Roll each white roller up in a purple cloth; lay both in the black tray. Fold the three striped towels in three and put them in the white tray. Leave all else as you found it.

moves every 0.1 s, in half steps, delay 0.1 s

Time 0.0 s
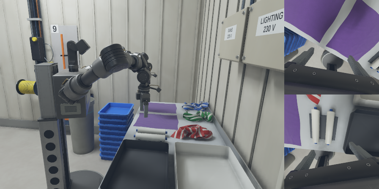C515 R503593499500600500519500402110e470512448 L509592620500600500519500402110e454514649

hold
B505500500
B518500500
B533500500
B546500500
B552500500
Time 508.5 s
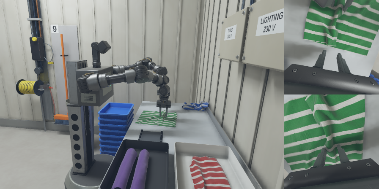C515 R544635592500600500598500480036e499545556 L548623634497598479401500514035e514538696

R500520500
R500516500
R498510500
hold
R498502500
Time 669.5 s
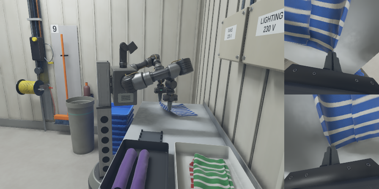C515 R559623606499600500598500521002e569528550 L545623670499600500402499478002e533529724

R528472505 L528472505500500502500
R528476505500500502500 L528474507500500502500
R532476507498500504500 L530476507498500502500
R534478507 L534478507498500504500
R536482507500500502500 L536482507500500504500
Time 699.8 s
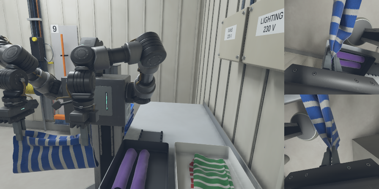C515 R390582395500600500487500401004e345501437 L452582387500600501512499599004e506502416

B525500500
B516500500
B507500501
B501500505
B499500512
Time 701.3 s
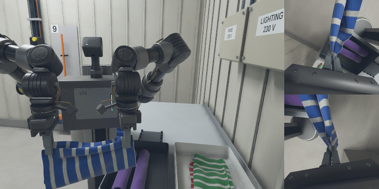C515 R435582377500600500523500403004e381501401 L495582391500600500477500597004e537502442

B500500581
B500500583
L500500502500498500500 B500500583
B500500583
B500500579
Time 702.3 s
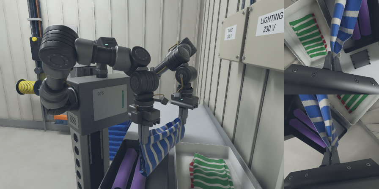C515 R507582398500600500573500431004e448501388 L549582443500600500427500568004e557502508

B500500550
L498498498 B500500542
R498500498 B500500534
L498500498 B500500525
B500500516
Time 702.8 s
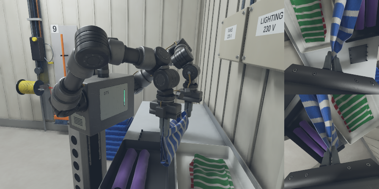C515 R524582411500600500583500444004e465501391 L558581462500600500417500555004e555502526

R496500498 L498500496
hold
hold
hold
hold
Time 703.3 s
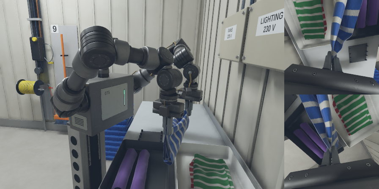C515 R525582412501600500584500445004e466501391 L558582464500600500416500554004e555502527

hold
hold
hold
hold
hold
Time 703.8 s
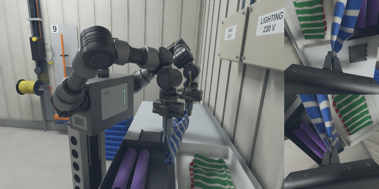C515 R525582413501600500584500445004e466501391 L558582464500600500416500554004e555502526

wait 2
R504500496500498500500 L500500498500498500500
R510500492500496500500 L502500496500496500500e492494496
R518500487500494500500 L506500492500494500500e488490492
R527500479500492500500 L508500488500492500500e488492488
R533502473500490498500 L509502484500488500500e493498484
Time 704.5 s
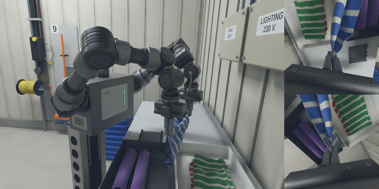C515 R528582411500600500585500448004e468501393 L559582463500600500414500551004e553501525

R537504469500486498500 L513502482500486500500
R543504467498484498500 L515502480500486500500
R545502466498484498500 L515504478500486500500
R545502466498484498500 L513506478500484498500
R545504466498486498500 L513506478500484498500
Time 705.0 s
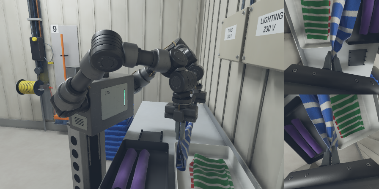C515 R538583402501600500591499459004e475504397 L563582458499600500409499541004e552502519

R541506467500486498500 L513504480500486500500
R537504471500486498500 L511504482500486500500
R531504475498488498500 L509506484498488500500
R525506481498490498500 L506506486498492500500
R519512485498494498500 L504510490500494500500
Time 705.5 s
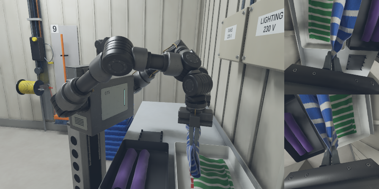C515 R548584395503600500595497470004e482508402 L565584453500600500404500530004e552505515

R512516488498496498500 L504516492500494500500
R510526490500496498500 L502526492500494500500
R508534490500496496500e507526478 L502532492500494500500
R508540490500496496500 L502538492
R508540492498496496500 L502540494500496500500
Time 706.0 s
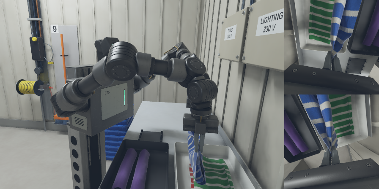C515 R551590392505600499597495475004e484514399 L566590451500600500403500525004e554509512

R506540496 L502540496
R506538498500498498500 L502536498
R506534498500498498500 L504532500
R506530498500500496500 L504528498
R506530498 L506528498
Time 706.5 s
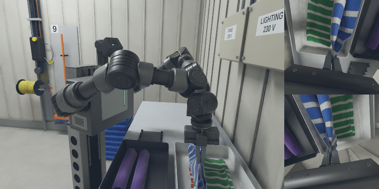C515 R553600391507600499597493477004e485519395 L567600450500600500403500524004e557515511

R506528498 L506526498
R510528498498500498500 L510528500
R514526498498500496500 L514528498
R518526499 L520526497500498502500
R522528497500500496500e514532496 L522526495
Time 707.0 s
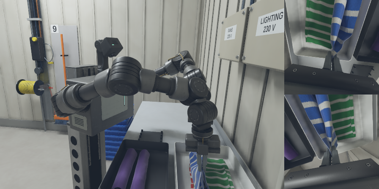C515 R555607391509600498597491476004e487524394 L570607450499600500403499524004e560520509

R526528495500500496500e516534501 L524528495500500504500
R526528493498500496500e516534503 L526528495
R526526493498500496500e516526509 L526526495500500502500
R526526495498500496500 L526526495
R526526495498500494500 L526526493
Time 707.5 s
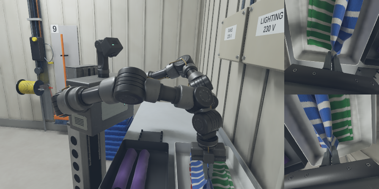C515 R562615389512599498596487476004e492532396 L577614448497600500403497523004e561526506

R528528495498500494500 L528528493500500500500
R530528493500500492500 L530530493
R532530493500500492500 L532530493
R530528493498500492500 L530528495
R526524495498500492500e512538502 L526524495
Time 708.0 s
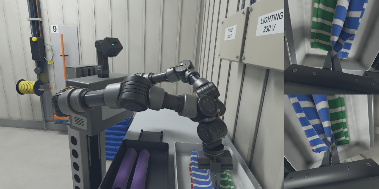C515 R570622388518598498596482477004e496540398 L584621447496600500403496523004e561533502

R520518497498500494500e508528502 L520518497
R514512496498500496500e506516504 L514512496
hold
hold
hold
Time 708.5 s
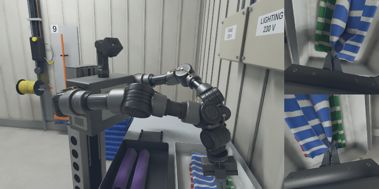C515 R574626387522598496595478477004e497544398 L588625446497600500403497524004e561536500

R500500500
hold
L502500500
R506504498500500496500 L508504498
R510508496500500494500 L514510498500500496500e502520494
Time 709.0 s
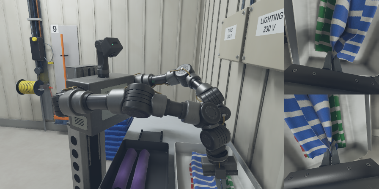C515 R574626387522598496595478477004e497544398 L588625446497600500403497523004e561537499

R516514495500500494500 L518514497500500494500e504528494
R520516495498500494500 L522514497500500494500
R518514497498500492500 L522514497498500496500
R514510496 L518512497498500496500
R508504496500500496500 L510506498
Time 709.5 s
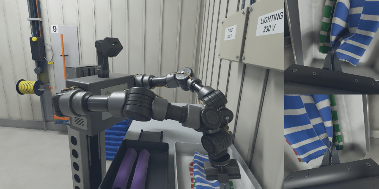C515 R578629386528596496593472477004e498548398 L594628445500600500403500524004e561542498

hold
R500500498
hold
hold
hold
R500500500500500498520 L500500500500500498520
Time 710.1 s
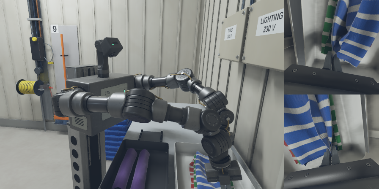C515 R579630385529596496593471477004e498549398 L594629445501600500403501524004e561542498

R502500500 L502500500500500496500
R504500500498500498500 L502500500500500494500
R504502500498500498500 L502500500498500494500
R506502500500500496500 L504502500498500494500
R508502498500500496500 L506502498498500494500
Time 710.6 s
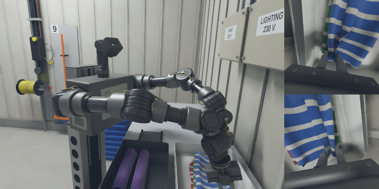C515 R580630385531595495592469477024e497549397 L595629445506600499403506524024e562542499

R510502498498500496500 L508504496498500494500
R510502496498500494500 L510504496498500494500
R514502498498500492500 L512504498500500492500
R514502496498500492500 L512502498500500492500
R514502496500500494500 L512502496498500492500
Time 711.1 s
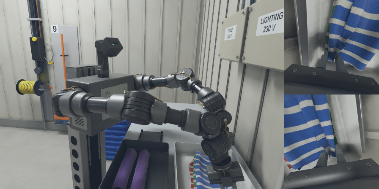C515 R583631385536593494591464478024e497550397 L598630444512599498404512524024e562542499

R516500495500500494500 L514502498498500492500e506510504
R518500499498500492500 L514502498498500492500
R520500497498500490500 L516500497498500490500
R520500497498500490500 L516498497498500490500
R520498495498500490500 L514498496498500490500
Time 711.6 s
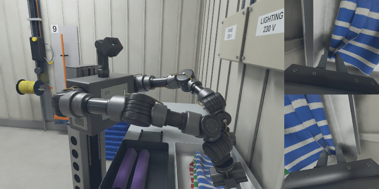C515 R587631384542590494588458478024e497552397 L601630444520598497405520523024e563543499

R516498497498500492500 L514500496498500492500
R512498496498500494500 L510498498498500494500
R506494498 L504496498
R502488500500500498500 L502490500
R498480500 L500484500
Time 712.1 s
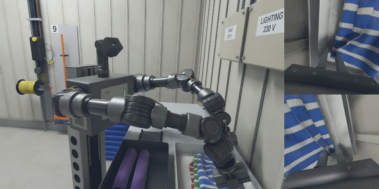C515 R590630383546588493586453478024e497553396 L604629443524597496406524523024e563543500

R494476500 L498478500
R490470506500500504500 L490472500500498502500
R482466511500500508500 L482468499
R471460521502498512500 L470460497502498506500
R461454525501496516500 L458456495502498508500
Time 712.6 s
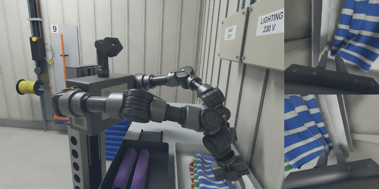C515 R587622385542590493588457479024e496546396 L600622443522598496405522522024e562538500

R453452528501496518500 L446452492502496512500
R449452530501496520500 L442452492502496512500e482458497
R451456530503496522500 L446456494502496512500
R457460529503496520500 L452460494502496510500
R467472523501498516500 L464470495500496508500
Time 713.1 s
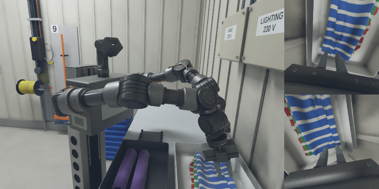C515 R575610392527596496594473481024e494534398 L587610441513599498403513519024e558529500

R477482515502498510500 L474482497500498506500
R488492508 L486490500
L496496500
R498500500500500502500
R500500500
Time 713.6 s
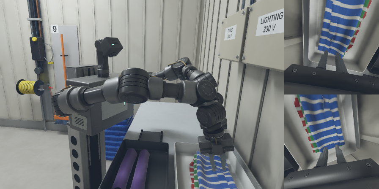C515 R572608394523597497596477482024e494531399 L584608440510599498402510518024e557528500

hold
hold
hold
R500506502500500502489 L498506498500500500489
R502516506500500504500 L498516496
R506530510500498506500 L496530494502500502500
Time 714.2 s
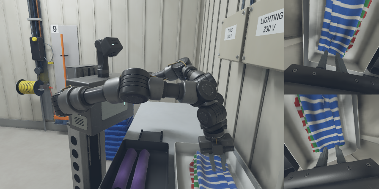C515 R572609394521598497596478482017e495533401 L583609440510599498402510518015e557529499

R508540512502498510500 L496540492502502502500
R508550512502498512500 L494550490500502502500
R508556512502498512500 L494556490500502502500
R508556514502496512500 L494556492
R506554514502496510500e528556551 L494554492500502502500
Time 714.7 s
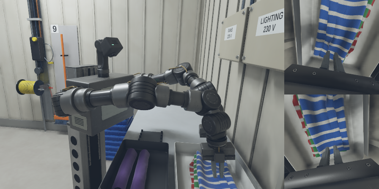C515 R573620397512599498598488484013e503544412 L582621438508600499402508520013e558537496

R506546510500498508500e521544537 L496546494
R504538506500500506500e515538527 L496538496500500502500
R502530504e507528516 L498528498
R500524502e506520500 L498524498
R500520500 L500520498
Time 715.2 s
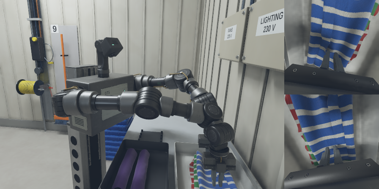C515 R574631400506600499599493485013e506553418 L582631437507600499402507520013e559544494

R500520500 L498518500
R500516500 L500514502
R500514500 L500514502
R500510500 L500510500
hold
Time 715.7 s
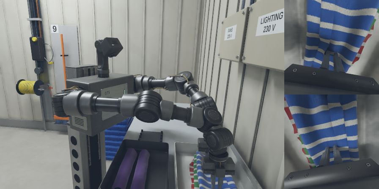C515 R574635400507600499599493485013e507556418 L582635437507600499402507520013e559546494

R500502500 L500502500
hold
hold
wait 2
R504502498500500500540 L504500498500500500540
R508502498500500500540 L510502498500500500540
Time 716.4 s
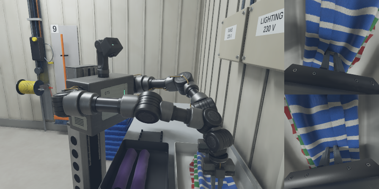C515 R575636399507600499599493485016e507557419 L582636437507600499402507520013e559547493

R508500500500500500540 L512502496500500498540
R504500500500500500540 L512500498500500498540
R500500500500500500535 L506500498500500498540
L504502500500500500530
hold
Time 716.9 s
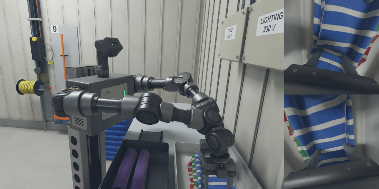C515 R576635399507600499599493485080e507558420 L584635436508600499402508520078e558547492

L500502500
hold
hold
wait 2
R502498500500500496500 L500498500500500498500
R500490500500500494500 L500490500500500494500
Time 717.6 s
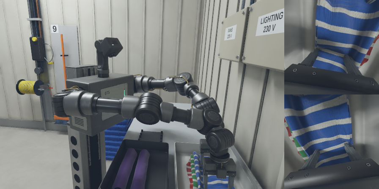C515 R576635399507600499599493485080e507558420 L584635436507600499402507520079e558547492

R500480500498500490500 L500480500498500492500
R500470500498500488500 L500470500498500492500
R500462500498500488500 L500462500498500492500
R498460500498500490500 L498460500e494462506
R496454498498500492500 L496456504e496460510
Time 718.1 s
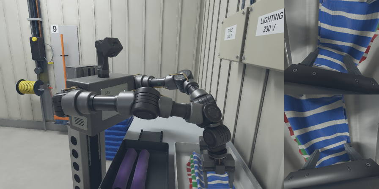C515 R576629399516599498598484485080e502547408 L584629436514599498403514520080e558541495

R490448494 L492450510500500498500
R480438489500502498500 L485440518
R474430489500502498500 L481430523500498500500
R469426485502502496500 L477428529
R467428483 L475428529e495440534
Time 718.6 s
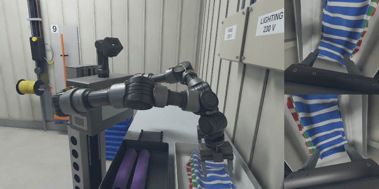C515 R572614397519598497597480484080e495534400 L581614440515599498403515519080e559529501

R467434481500502498500 L475434527e489436532
R471442485500502500500 L477442525e489444530
R476456487500502500500 L481456521500498502500
R486470494 L489470516
R494486496 L496486508
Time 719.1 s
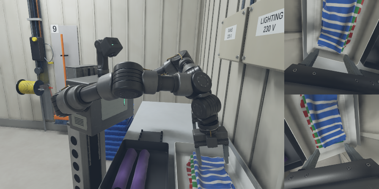C515 R564599393521598497596479483080e488525394 L575599446515599498403515518080e557517508

hold
hold
hold
R480492505502502502530e484484491 L488492512500502500530e496484510
R458484511502504504500 L477484525502502502500e493468524
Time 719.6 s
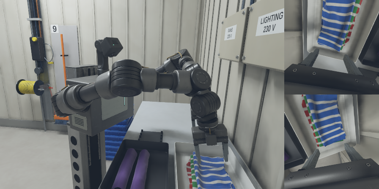C515 R563598393520598497596479482080e486523394 L575598447514599498403514519080e557515509

R437474516502506504500 L465476539502504504500e497464536
R427470518502506506500 L458472545502504504500e502468544
R419470519502506508500 L456470549502506506500e504470550
R415468521504506508500e443454478 L454468550502506506500
R409466521504506510500e437452480 L450466554502506506500
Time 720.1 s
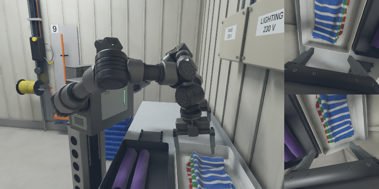C515 R545591397516599498596484477110e474514386 L564591458510599499403510523110e557507520

R403462523504508510500e436448486 L446462558502506506500e488456558
R401462523502508510500e434450490 L446462560502506506500e484454559
R403464523502508510500e436456490 L448464558502506508500e488464558
R405466523504506510500e438464490 L448466556502506508500
R411468521504506510500e436458498 L452466552502504506500
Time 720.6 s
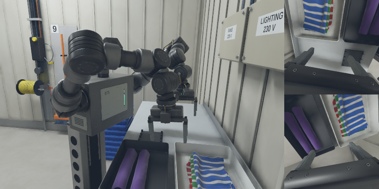C515 R520582403508600499595492470110e457503382 L551582473505600499404505528110e554498535

R417470519504506510500e440460504 L454470550502504506500
R423470519502506510500 L458470547502504506500
R433474518502506508500 L465474541502504506500
R445480514502504506500 L471480531502504504500
R468488507502502504500 L483490517
